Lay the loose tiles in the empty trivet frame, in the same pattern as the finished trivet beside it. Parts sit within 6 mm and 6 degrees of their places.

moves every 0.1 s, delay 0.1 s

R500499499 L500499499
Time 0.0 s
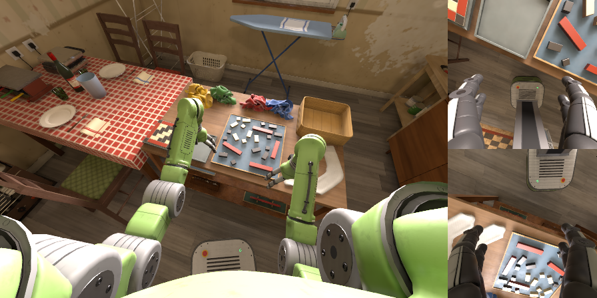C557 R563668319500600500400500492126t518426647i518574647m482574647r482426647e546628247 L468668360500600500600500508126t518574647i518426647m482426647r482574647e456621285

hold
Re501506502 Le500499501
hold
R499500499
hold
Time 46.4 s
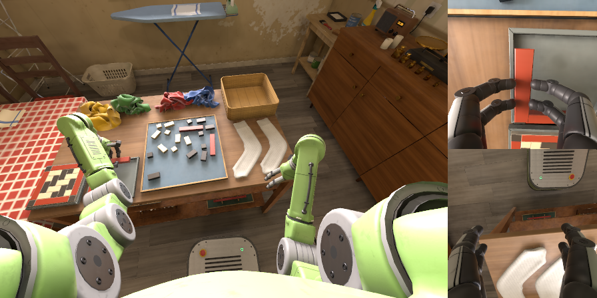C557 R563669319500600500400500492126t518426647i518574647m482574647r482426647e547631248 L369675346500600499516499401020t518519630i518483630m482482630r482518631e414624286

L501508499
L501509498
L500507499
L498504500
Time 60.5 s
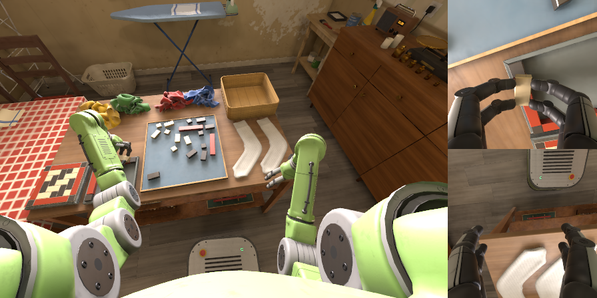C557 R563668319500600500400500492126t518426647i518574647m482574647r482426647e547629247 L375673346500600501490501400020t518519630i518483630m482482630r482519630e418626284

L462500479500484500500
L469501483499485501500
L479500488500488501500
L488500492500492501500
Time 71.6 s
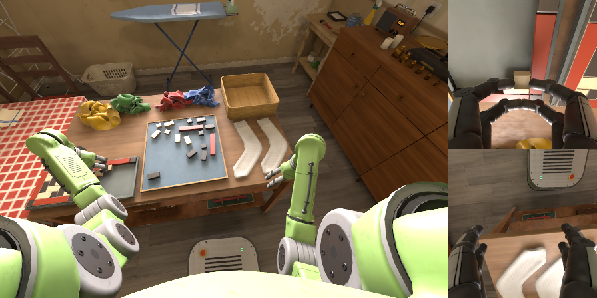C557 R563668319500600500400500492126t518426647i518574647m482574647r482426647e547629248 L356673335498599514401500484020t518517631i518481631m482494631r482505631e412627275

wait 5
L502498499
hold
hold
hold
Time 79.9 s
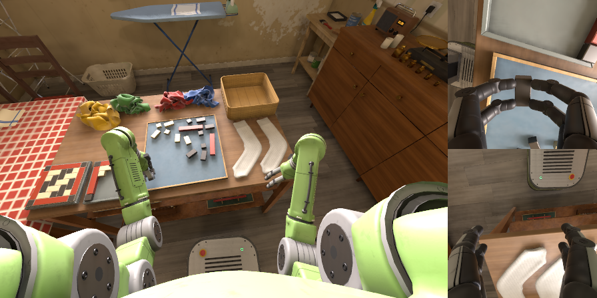C557 R563668319500600500400500492126t518426647i518574647m482574647r482426647e547629248 L412673330500600501457499590020t518519630i518483630m482482630r482518631e439634262

L472499495500480500500
L471500494500480501500m500510495
L471499494500481501500
L471498494500481500500
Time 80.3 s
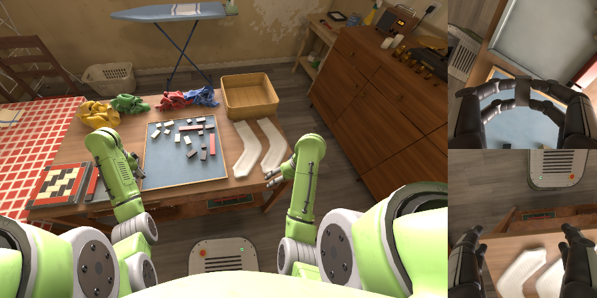C557 R563668319500600500400500492126t518426647i518574647m482574647r482426647e547629248 L400673328500600500433500574020t518519630i518483631m482482631r482518631e436634263

L471499494500481500500
L471499495500481501500
L471499495500481501500
L471499495500481501500
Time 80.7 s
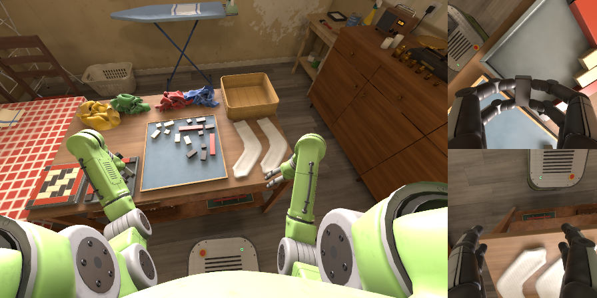C557 R563668319500600500400500492126t518426647i518574647m482574647r482426647e547629248 L387673326500600500415500552020t518519630i518483631m482482631r482518631e430633266

L471499494500481501500
L471499494500481500500
L471499494500481500500
L471499495500481501500
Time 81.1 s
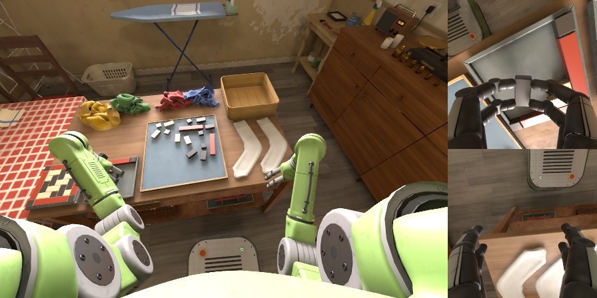C557 R563668319500600500400500492126t518426647i518574647m482574647r482426647e547629248 L375673324500600500403500526020t518519630i518483631m482482631r482518631e423632268

L472499495500481501500
L476499495500481501500
L481500495500483501500
L487500497501487501500
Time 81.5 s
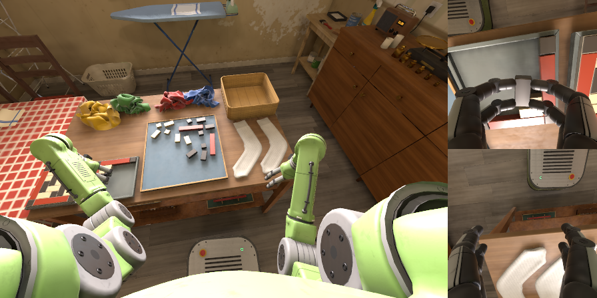C557 R563668319500600500400500492126t518426647i518574647m482574647r482426647e547629248 L363673322500600499400500498020t518519630i518483631m482482631r482518631e417630271

L492500498501491500500
L497499498500495500500
hold
L501499500500500501500
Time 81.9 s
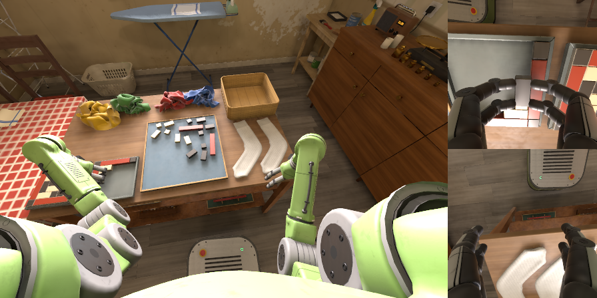C557 R563668319500600500400500492126t518426647i518574647m482574647r482426647e547629248 L358674321500600500401500483020t518519630i518483631m482482631r482518631e414629271

hold
hold
L501498499
hold
hold
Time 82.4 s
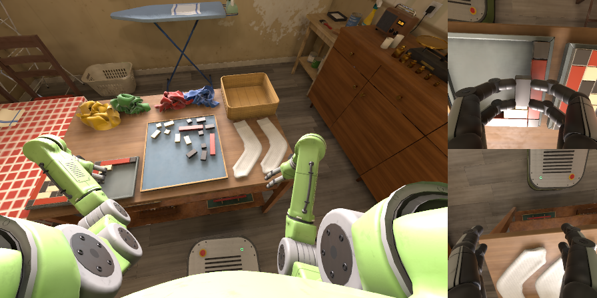C557 R563668319500600500400500492126t518426647i518574647m482574647r482426647e547629248 L358673321500600500401500483020t518519630i518483631m482482631r482518631e414630271

hold
hold
L501499499
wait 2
L503500499
L504501499
L503501499
L501501499
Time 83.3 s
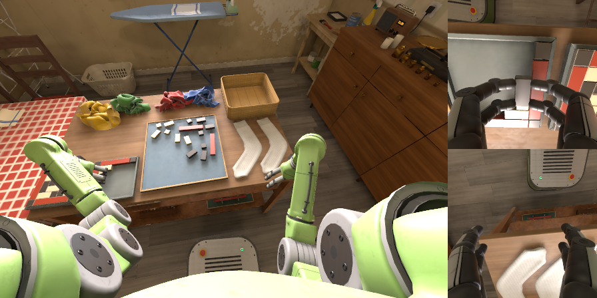C557 R563668319500600500400500492126t518426647i518574647m482574647r482426647e547629248 L359674321500600500401500483020t518519630i518483631m482482631r482518631e415630271

L501504499
L501507499
L501507499
L500505500
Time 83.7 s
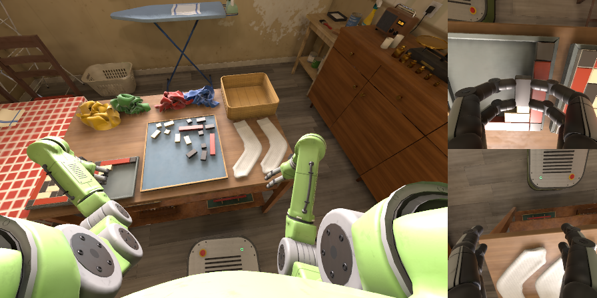C557 R563668319500600500400500492126t518426647i518574647m482574647r482426647e547629248 L359676321500600499401500483020t518519630i518483631m482482631r482518631e415631270

L499503500
L498501500t500497499i500507497m500507497r500492496
L499500500t500499500i500503499m500503499r500497499
Lt500501500i500499500m500499500r500501500
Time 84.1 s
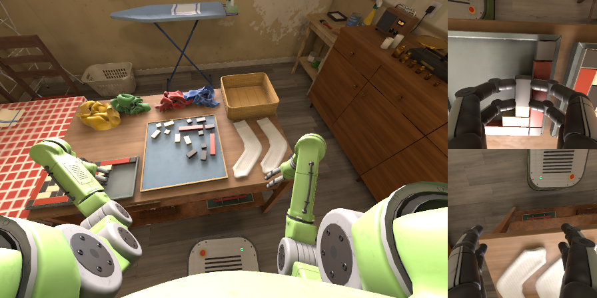C557 R563668319500600500400500492126t518426647i518574647m482574647r482426647e547629248 L359678321500600499401500483020t518519630i518483631m482482631r482518631e415631271

Lt500502500i500498500
Lt500503500i500497500m500497500r500502500
Lt500503500i500495500m500495500r500504500
hold
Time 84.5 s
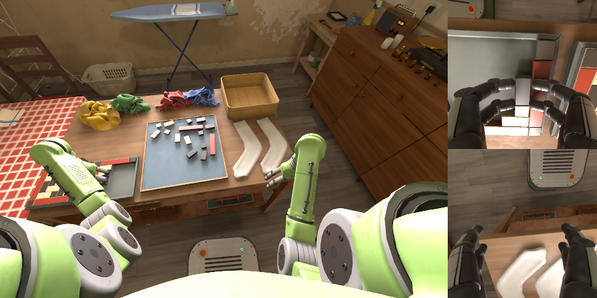C557 R563668319500600500400500492126t518426647i518574647m482574647r482426647e547629248 L359678321500600499401500483024t518521631i518481631m482481631r482519631e415631271

hold
hold
L500494500t500501500i500498500m500498500r500502500
L502489500t500502500i500497500m500498500r500502500
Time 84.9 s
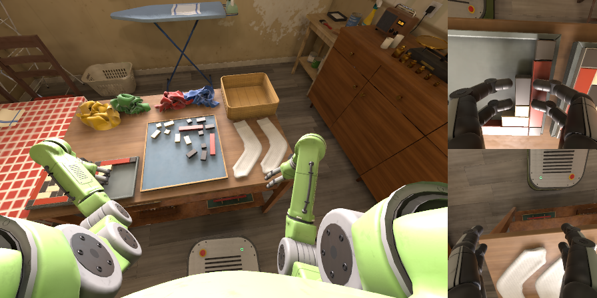C557 R563668319500600500400500492126t518426647i518574647m482574647r482426647e547629248 L359678321500600500401500483029t518523630i518478631m482477631r482523631e415631271

L508488502500503500500i500498500
L517490505500507500500
L528494510500510500500
L538498514500512500500
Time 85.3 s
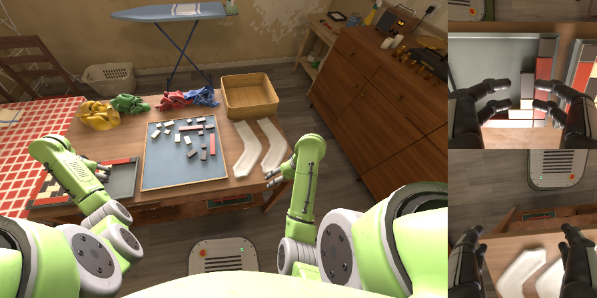C557 R563668319500600500400500492126t518426647i518574647m482574647r482426647e547629248 L362674323499600500401499488033t518525630i518475631m482475631r482524631e416630271

L545499517500513499500
L549499519500514499500
L551500519500514500500
L552500519500513500500
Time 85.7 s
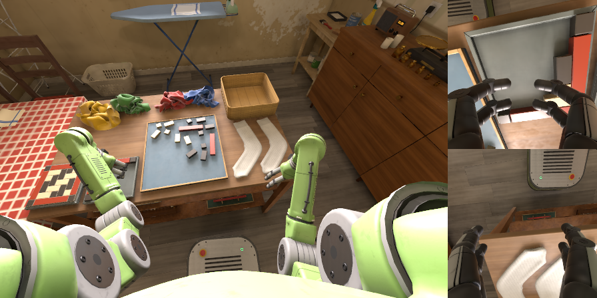C557 R563668319500600500400500492126t518426647i518574647m482574647r482426647e547629248 L383674331499600500400499509033t518525630i518475631m482475631r482525631e427633271

L552499520500513499500
L552499520500513499500
L551499519501513499500
L550499519501513499500
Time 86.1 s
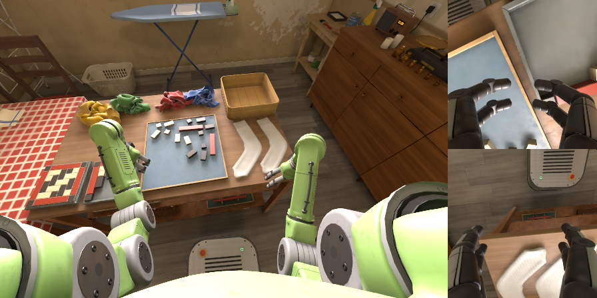C557 R563668319500600500400500492126t518426647i518574647m482574647r482426647e547629248 L405674340499600500404499528033t518525630i518475631m482475631r482525631e435634273

L551500519500513499500
L551500520500513499500
L551499520500513499500
L551499519500513499500
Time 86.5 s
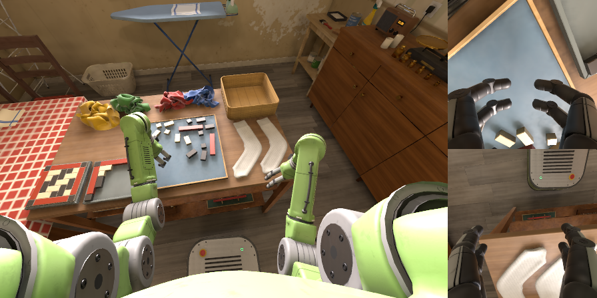C557 R563668319500600500400500492126t518426647i518574647m482574647r482426647e547629248 L424674348499600500410500544033t518525630i518475631m482475631r482525631e440634276

L551500519501513499500
L549501519501513499500
L543504516501513499500
L535506513501512499500
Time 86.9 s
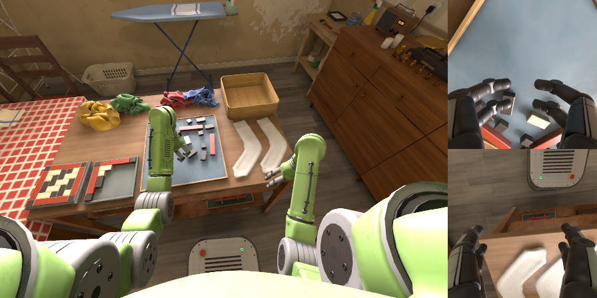C557 R563668319500600500400500492126t518426647i518574647m482574647r482426647e547629248 L445674356500600499421500561033t518525630i518475631m482475631r482525631e447632282

L524507509501509499500
L514505505501506500500
L506502501501503500500
hold
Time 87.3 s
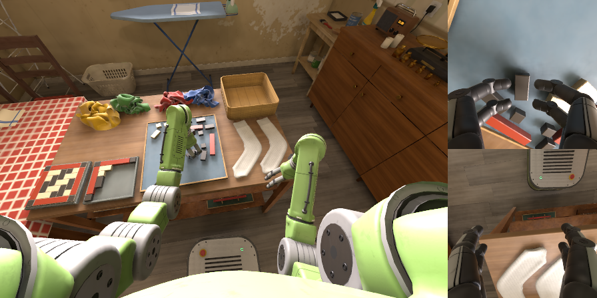C557 R563668319500600500400500492126t518426647i518574647m482574647r482426647e546629247 L457677361500600500430500572033t518525630i518475631m482475631r482525631e451630285

L499500499
hold
hold
hold
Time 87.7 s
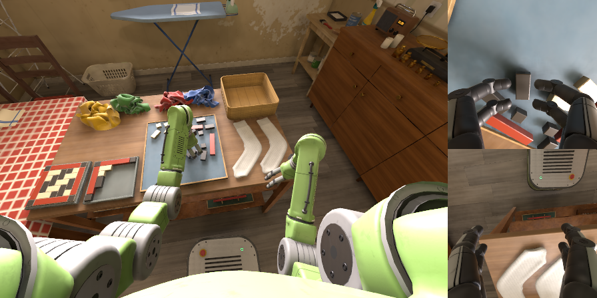C557 R563668319500600500400500492126t518426647i518574647m482574647r482426647e547629247 L457677361500600500431500572033t518525630i518475631m482475631r482525631e452631285

hold
hold
L499499499
L498499499
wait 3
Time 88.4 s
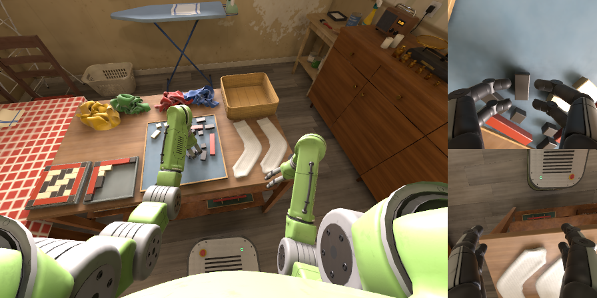C557 R563668319500600500400500492126t518426647i518574647m482574647r482426647e547629247 L457677361500600500431500572033t518525630i518475631m482475631r482525631e451631285

L500504499
L501509498499501500500t500499500i500501500r500499500
L501510498t500498500i500502500m500502500
L500507499500500500500t500496500i500503500m500503500r500497500
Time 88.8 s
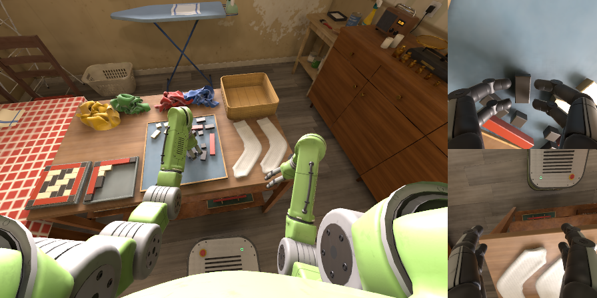C557 R563668319500600500400500492126t518426647i518574647m482574647r482426647e547629247 L457680361500600499431500573032t518524630i518476631m482475631r482524631e451631285

L500504499t500495500i500505500m500505500r500495500
L499502499i500505500m500505500r500495500
Li500505500m500505500r500495500
Lt500498500i500505500m500505500r500495500
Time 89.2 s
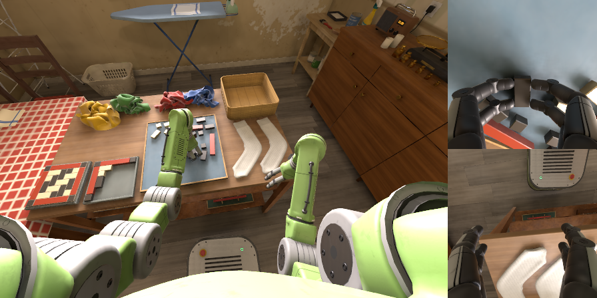C557 R563668319500600500400500492126t518426647i518574647m482574647r482426647e547629247 L457682361500600500431500572023t518519630i518480631m482480631r482520631e451631285

Lt500502500i500502499m500502499r500498499
Lt500499499i500505497m500505497r500494497
L500499499t500499498
L500493499m500504498r500495497
L498486499
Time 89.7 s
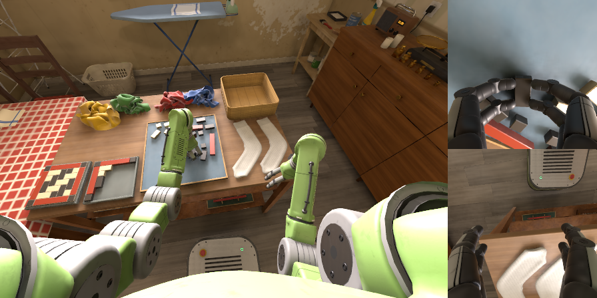C557 R563668319500600500400500492126t518426647i518574647m482574647r482426647e547629248 L457681361500600499431500572021t518519630i518483630m482482630r482518631e451631285

L492479497500496500500t500498499m500504498r500494497
L483478493500492500500i500505498m500505498
L471485489500489500500t500497499m500506497r500493496
L461493486500487500500i500507497m500507497r500492496
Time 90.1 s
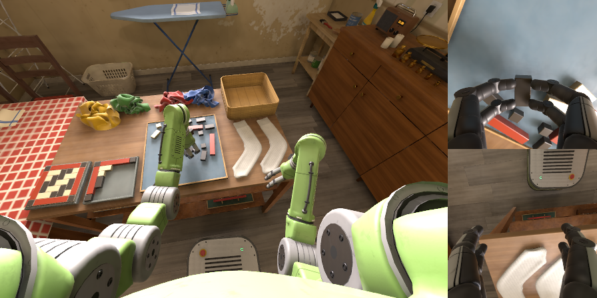C557 R563668319500600500400500492126t518426647i518574647m482574647r482426647e547629247 L453674359500600500427500568021t518519629i518483630m482482630r482518630e450630284

L452498483500486500500t500496498m500508496r500491495
L447499482499486500500
L446499481499486500500
L446500481500485500500
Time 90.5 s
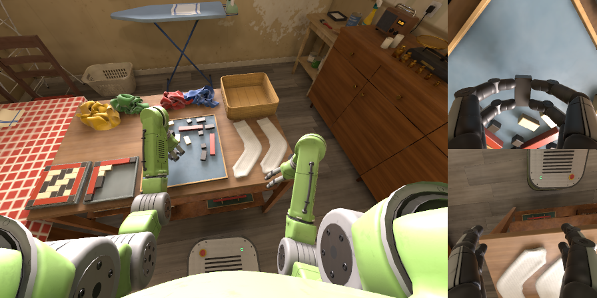C557 R563668319500600500400500492126t518426647i518574647m482574647r482426647e547629248 L431672352501600500414501550020t518519630i518483630m482482630r482518630e441632278

L446500481500485501500
L446499481499486501500
L447499481499486501500
L447499481500485501500
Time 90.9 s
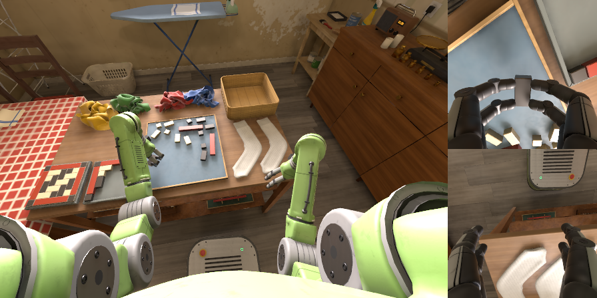C557 R563668319500600500400500492126t518426647i518574647m482574647r482426647e547629248 L411673345501600500406501533020t518519630i518483630m482482630r482518630e435633276

L446499481500485501500
L446499481500486500500
L447499481500486500500
L449499481500486501500
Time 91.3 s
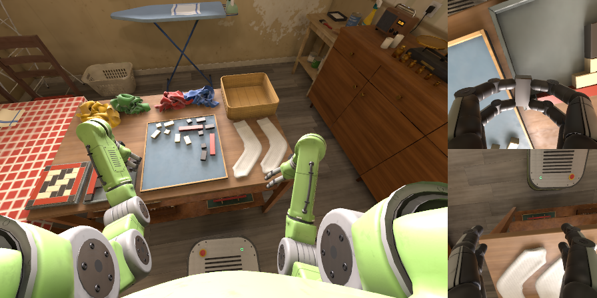C557 R563668319500600500400500492126t518426647i518574647m482574647r482426647e547629248 L388673337501600500401501512020t518519630i518483630m482482630r482518630e427632274

L455500483500486501500
L463500486500487501500
L475500491500490501500
L486500494500493501500
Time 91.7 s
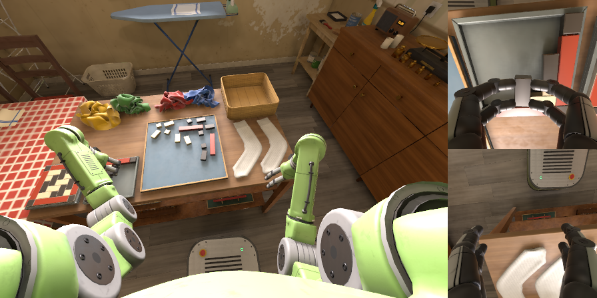C557 R563668319500600500400500492126t518426647i518574647m482574647r482426647e547629248 L368673330501600500400501491020t518519630i518482630m482482630r482518630e418629274

L494500497
L499499499500499501500
L501498499
hold
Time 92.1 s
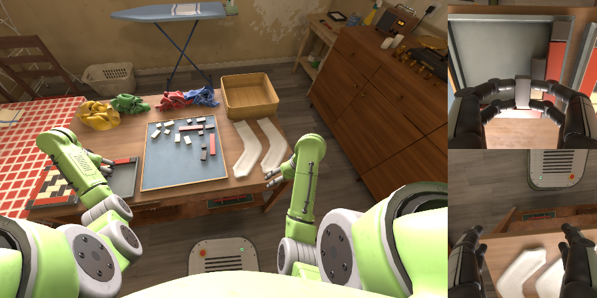C557 R563668319500600500400500492126t518426647i518574647m482574647r482426647e547629248 L364674329501600500401501485020t518519630i518482630m482482630r482518630e416629274

hold
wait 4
L502499500
hold
hold
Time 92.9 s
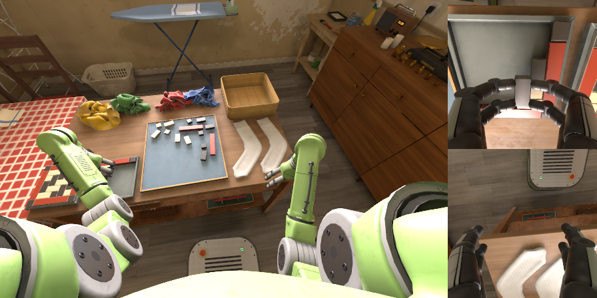C557 R563668319500600500400500492126t518426647i518574647m482574647r482426647e547629248 L364673329500600500401500485020t518519630i518482630m482482630r482518630e416629275

hold
L502501499500499500500
L502504498500498500500
L502506498t500497499
L501506499
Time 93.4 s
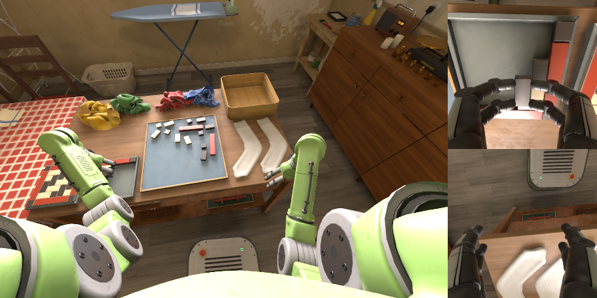C557 R563668319500600500400500492126t518426647i518574647m482574647r482426647e547629248 L365674329500600500401500483020t518519630i518482630m482482630r482518630e416629274

L501506500
L500505499
L499503500
L497501500i500506498m500506497r500493497
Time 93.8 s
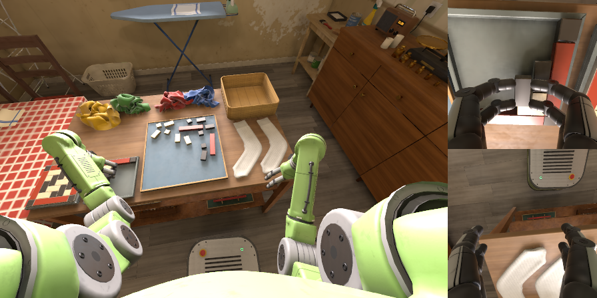C557 R563668319500600500400500492126t518426647i518574647m482574647r482426647e547629248 L365678329501600500401501483020t518519630i518483630m482482630r482518630e417630274

L497500500t500499499i500502499m500502499r500497499
Lt500501500i500499500m500499500r500501500
L501499499t500502500i500498500
Lt500503500i500497500m500498500r500503500
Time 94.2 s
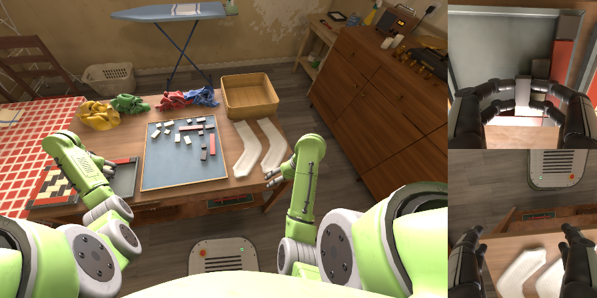C557 R563668319500600500400500492126t518426647i518574647m482574647r482426647e547629248 L364678329501600500401501483021t518519630i518482630m482482630r482518630e416630274

Lt500503500i500496500m500496500r500504500
Li500496500
Lt500501501
hold
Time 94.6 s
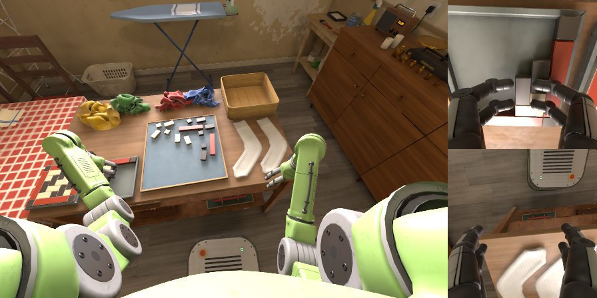C557 R563668319500600500400500492126t518426647i518574647m482574647r482426647e547629248 L364678329500600500401500483028t518522630i518479630m482479630r482522630e416630274

L500498499t500502500i500498500m500498500r500502500
L500494499t500502500i500498500m500497500r500503500
L502489500r500502500
L508488502
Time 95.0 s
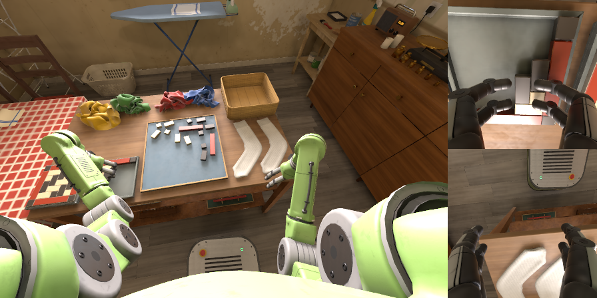C557 R563668319500600500400500492126t518426647i518574647m482574647r482426647e547629248 L364677329500600500401500483033t518524630i518476630m482476630r482524631e416630274

L517490504501501500500
L528494507501503500500
L538497510502504500500
L546499513502503500500
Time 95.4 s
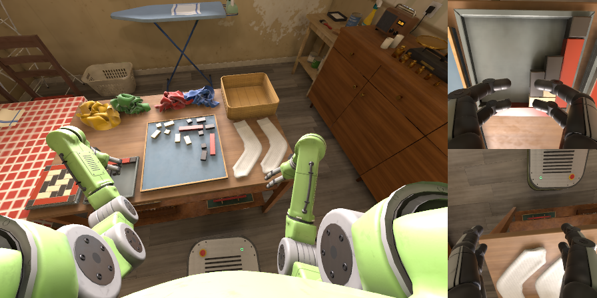C557 R563668319500600500400500492126t518426647i518574647m482574647r482426647e547629248 L372673332500600501401500486033t518525630i518475630m482475630r482525631e419630274

L550500514502503500500
L551499514501503500500
L551500514501503500500
L551500515502504500500
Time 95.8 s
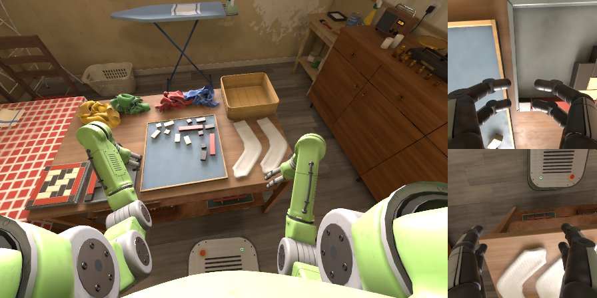C557 R563668319500600500400500492126t518426647i518574647m482574647r482426647e547629248 L393673338499600504400500490033t518525630i518475630m482475630r482525631e429634272

L551500515502504499500
L551499514502503499500
L551499514502503499500
L551499514502504499500
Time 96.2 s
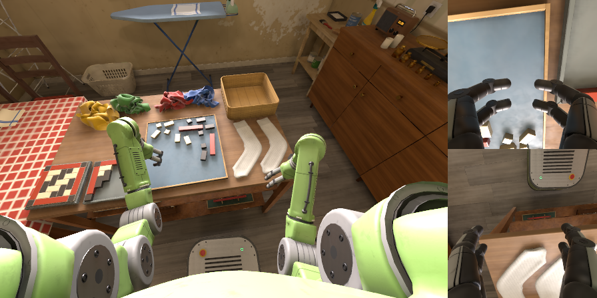C557 R563668319500600500400500492126t518426647i518574647m482574647r482426647e547629248 L415674345499600506400499495033t518525630i518475630m482475630r482525631e437636272

L551499515502504499500
L551500515502503500500
L551500514502503500500
L551499514502503499500
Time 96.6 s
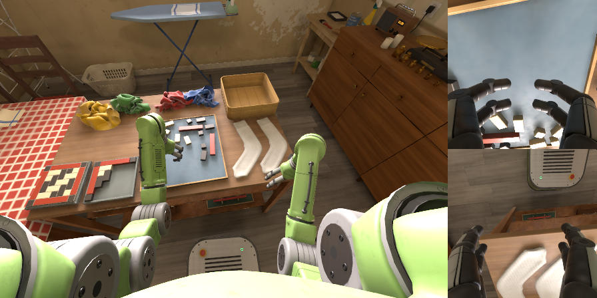C557 R563668319500600500400500492126t518426647i518574647m482574647r482426647e547629248 L440674353499600509400499501033t518525630i518475630m482475630r482525631e446637274

L551499514502504499500
L550499515503504499500
L549500514503503499500
L542503512502503499500
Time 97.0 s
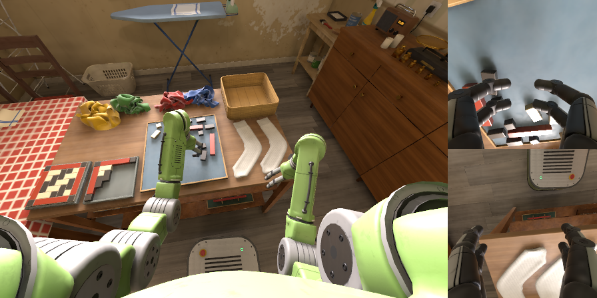C557 R563668319500600500400500492126t518426647i518574647m482574647r482426647e547629248 L461674359500599512400499506033t518525630i518475630m482475630r482525631e453635279

L535506509502503499500
L524506506502502499500
L514504504502502499500
L506502501
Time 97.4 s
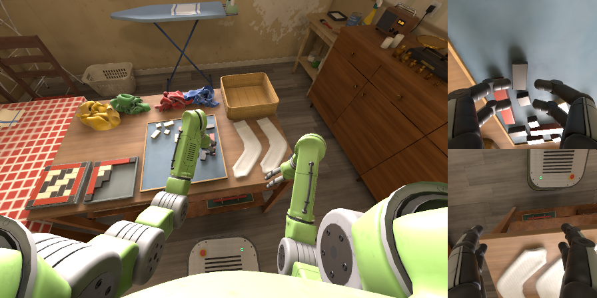C557 R563668319500600500400500492126t518426647i518574647m482574647r482426647e546629247 L472676362501599513400500509033t518525630i518475630m482475630r482525631e456634281

hold
hold
hold
hold
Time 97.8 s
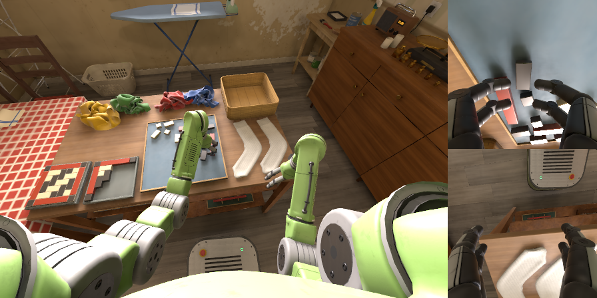C557 R563668319500600500400500492126t518426647i518574647m482574647r482426647e547629248 L473677363501599514400500510033t518525630i518475630m482475630r482525631e457634281

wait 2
L498500499
hold
L498499499
L499499499
